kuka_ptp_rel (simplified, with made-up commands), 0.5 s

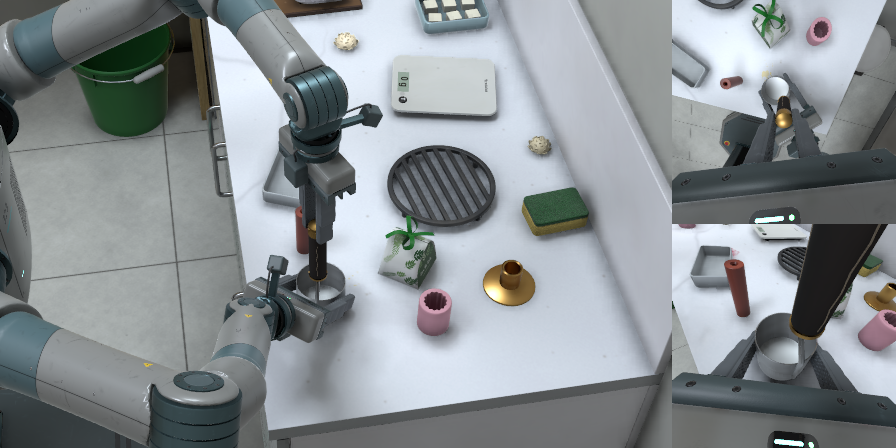R joints -66 138 42 129 4 -25 99, 599 -87 25, 52 63 -58, 77 -64 0, 79. L joints 121 -2 -101 71 -57 90 -85, 584 -121 230, 0 0 -100, 42 -91 0, 27. Torso joints 547. Camera 438 -1201 1495, 10 65 -76, 99 -15 1

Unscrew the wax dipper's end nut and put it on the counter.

R: GRIP(69.2)
L: PTP_REL {A1 5.84, A2 -1.82, A3 -9.85, A4 0.00, A5 9.52, A6 -5.88, A7 54.96}
L: GRIP(17.2)
